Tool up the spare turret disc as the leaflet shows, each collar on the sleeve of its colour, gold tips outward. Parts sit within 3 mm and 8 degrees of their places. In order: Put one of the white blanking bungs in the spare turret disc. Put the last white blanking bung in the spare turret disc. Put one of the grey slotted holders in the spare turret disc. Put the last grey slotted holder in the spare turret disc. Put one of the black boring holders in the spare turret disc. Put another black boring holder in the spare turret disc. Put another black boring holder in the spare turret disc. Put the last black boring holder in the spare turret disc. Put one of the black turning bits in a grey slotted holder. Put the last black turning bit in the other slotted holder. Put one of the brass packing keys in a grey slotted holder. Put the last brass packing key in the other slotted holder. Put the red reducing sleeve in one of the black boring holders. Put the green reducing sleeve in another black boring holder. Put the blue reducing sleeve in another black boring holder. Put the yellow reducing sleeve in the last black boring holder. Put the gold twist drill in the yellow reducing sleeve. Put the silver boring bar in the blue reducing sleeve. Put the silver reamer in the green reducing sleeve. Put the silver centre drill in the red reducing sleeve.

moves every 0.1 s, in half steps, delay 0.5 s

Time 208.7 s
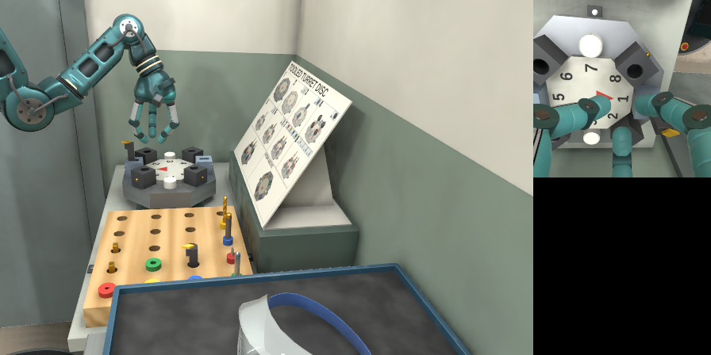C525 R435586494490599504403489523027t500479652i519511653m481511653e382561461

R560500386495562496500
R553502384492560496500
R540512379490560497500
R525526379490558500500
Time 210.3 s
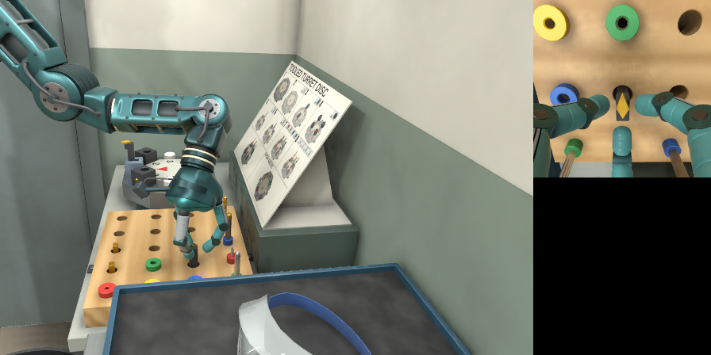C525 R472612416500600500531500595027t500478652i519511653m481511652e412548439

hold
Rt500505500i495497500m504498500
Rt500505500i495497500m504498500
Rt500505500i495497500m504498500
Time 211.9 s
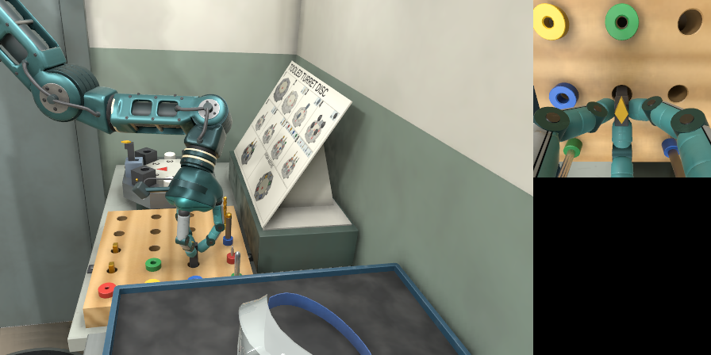C525 R472610417500600500531500595008t500486653i511507653m491505651e412548439

R563426538507516455500
R561444552512528446500
R551460562520536443500
R533476565526544444500
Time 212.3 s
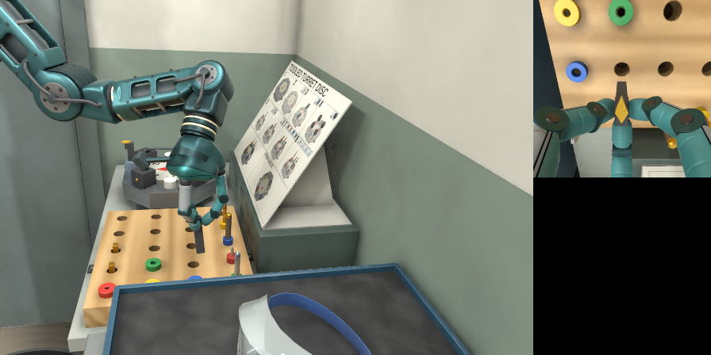C525 R474597417504600500533499595008t500486653i511507653m491505651e412548439

R518488561530550450500
R506496558535554457500
R496500552539556461500
R491502544541558467500
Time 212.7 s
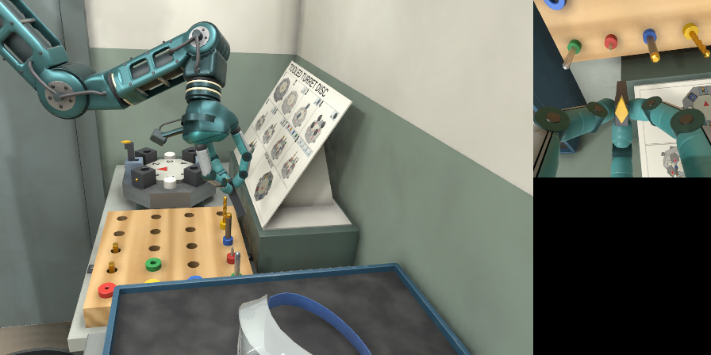C525 R489580427540592502544479587008t500486652i511506653m491505651e412547441

R485502541541560472500
R481502539543562478500
R477500537545562484500i484489490m511493493
R475498536546562488500i484489490m510493493
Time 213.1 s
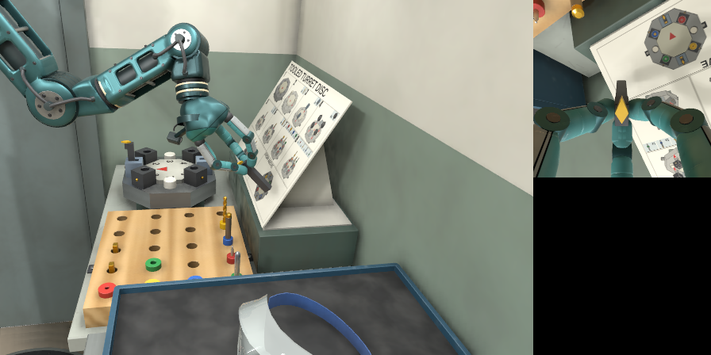C525 R493577440570571498558444558008t500486652i511506653m491505651e404553446

R471498539546564491500t500515493i484489490m510493493
R469500543546564496500i484489490m510492493
R471500549547562500500i484489489m510492493
R473496557548562504500t500514492i484489489m510492493
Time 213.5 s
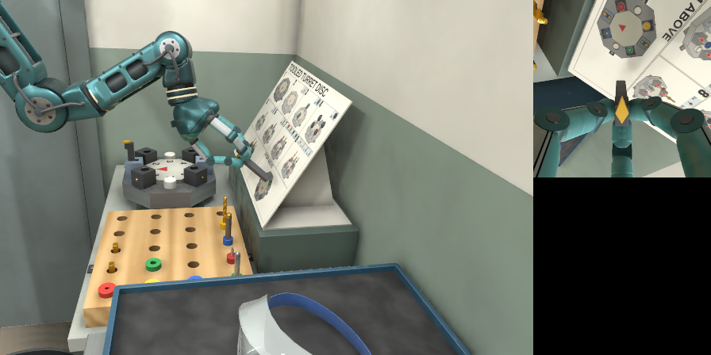C525 R490577449579558483560421509008t500486652i511506653m491505651e397557449

R474496566549562509500i484489489m510492493
R473496577550560513500i484489489m510492493
R470498584549558516500i484489490m510492494
R469498593549556519500i484489490m510492494
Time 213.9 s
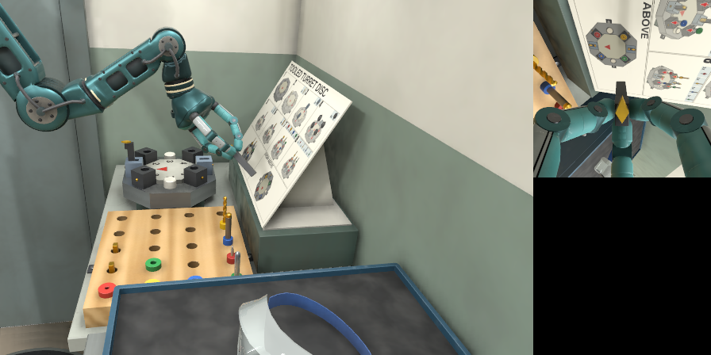C525 R485577456573561469549422461008t500486653i511506653m491505651e394558452

R469498600549554523500i484489490m510492494
R466496602546548528500i484489489m510492493
R465500601543544531500i484489490m510492493
R463514595540540530500i484489489m510492493
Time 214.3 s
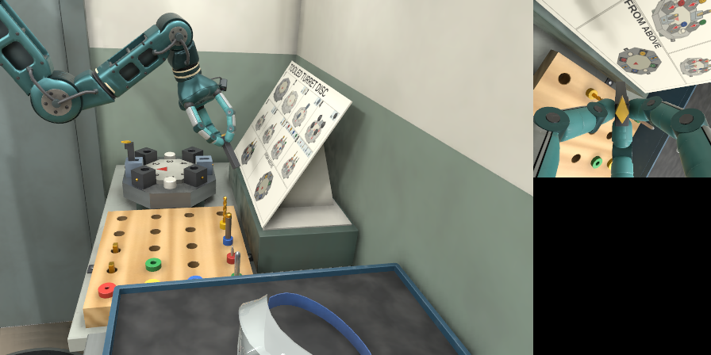C525 R478577473550579465520450416008t500486652i511506652m491505651e398555457

R461528586534534529500i484488489m509492493
R472540556523522521500i484488489m509492493
R485544524512512509500i484488490m509492494
R494530505505504504500i484488490m509492494
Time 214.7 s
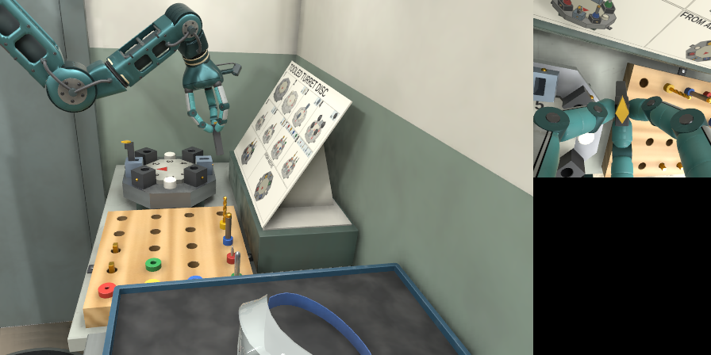C525 R471577496523596481490483402008t500486652i511506653m491505651e403551463

Ri484488490m509492494
R500500497i484488490m509492494
Ri484488490m509492494
Ri484488490m509492494
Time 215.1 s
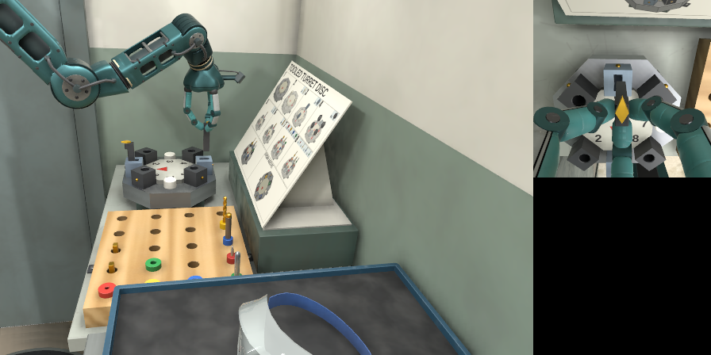C525 R464584512503600500470500405008t500486652i511506653m491505651e403550467

Rt500515492i484488489m509492494
R500500500499498498500i484488489m509492494
R500502500498496494500i484488489m509492494
R497506500497496492500i484488489m509492494
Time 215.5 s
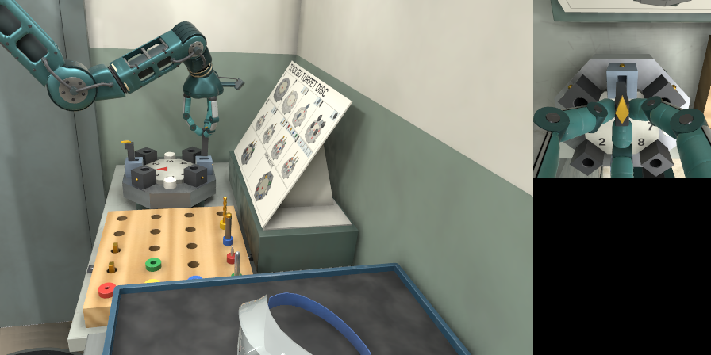C525 R463587512502600501469502405008t500486652i511506653m491505651e402551466

R497508500498498494500i484488489m509492494
R498508501i484488489m509492494
R500508500i484488489m509492494
R500510500i484488489m509492494
R500508500500500497500i484488489m508492494
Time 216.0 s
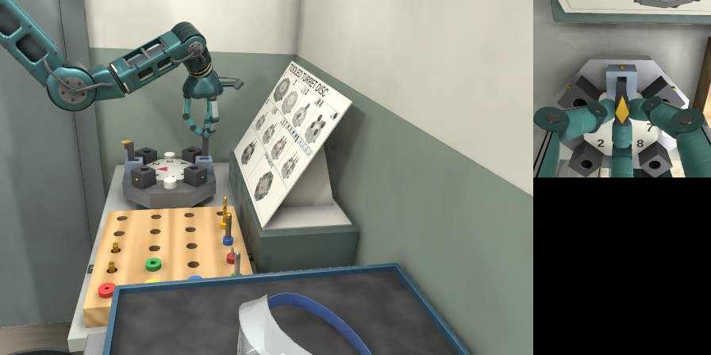C525 R463587512503600500470501405008t500486652i511506653m491505651e401552466

R500508500i484488489m508492494
R499508498502500496500i484488489m508492494
R499508498i484487489m508492494
R500508500500500497500i484487489m508492494
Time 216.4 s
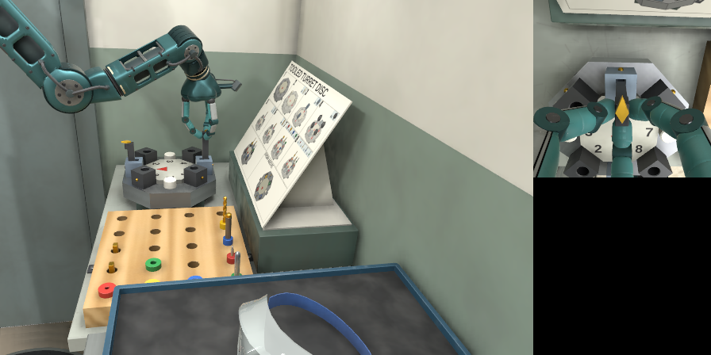C525 R463589512507600499472501404008t500486652i511506653m491505651e400553465

R501510502i484487489m508492494
R500510500500500497500i484487489m508492494
R502510499i484487489m508492494
R502510499i484487489m508492495
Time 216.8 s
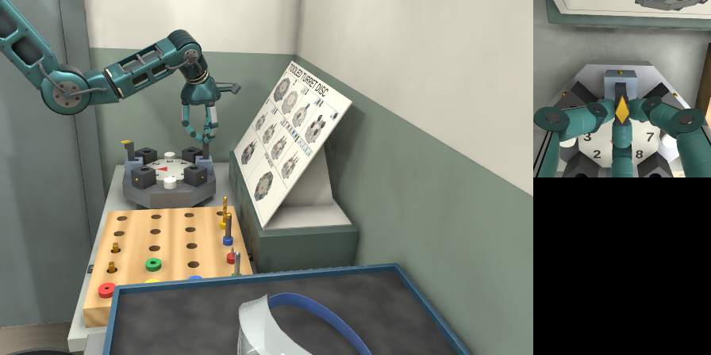C525 R463591512508600499472502404008t500486652i511506653m491505651e398554465

R500510500i484487489m508492495
R500510500i484487489m508492495
R500508500i484487489m508492495
Ri484487489m508492495
